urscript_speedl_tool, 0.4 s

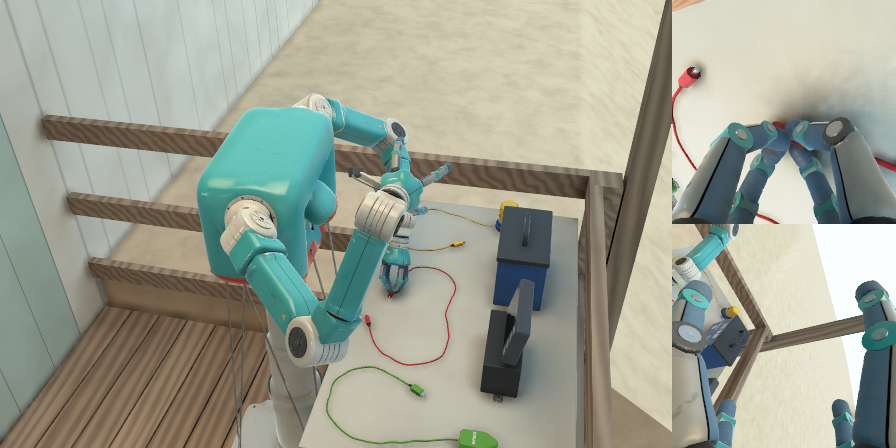R 114 754 1158, 33 23 91, 89 -39 -23, 126, tips 0 -73 123, 72 0 123, 0 72 123, -72 0 123. L 98 1377 1526, -18 85 -50, -43 39 82, 3, tips 0 10 122, 2 0 117, 0 -6 118, -15 0 123. Base. Camera 1395, -3 60 80, 100 4 0

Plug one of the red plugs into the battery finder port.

speedl(in_tool([0.000, 0.000, 0.000, 0.00, 0.00, 0.00]), a=5) # right
rq_move(0) # right
set_thumb([0.000, 0.000, 0.000]) # right
set_index([0.000, 0.000, 0.000]) # right
set_middle([0.000, 0.000, 0.000]) # right
set_ring([0.000, 0.000, 0.000]) # right
speedl(in_tool([0.011, -0.011, -0.027, 0.00, 0.00, 0.00]), a=5) # left
rq_move(255) # left
set_thumb([0.000, 0.001, 0.004]) # left
set_index([-0.004, 0.000, -0.004]) # left
set_middle([0.000, 0.000, 0.006]) # left
set_ring([0.000, 0.000, 0.000]) # left
set_base([0.000, 0.000, 0.000])
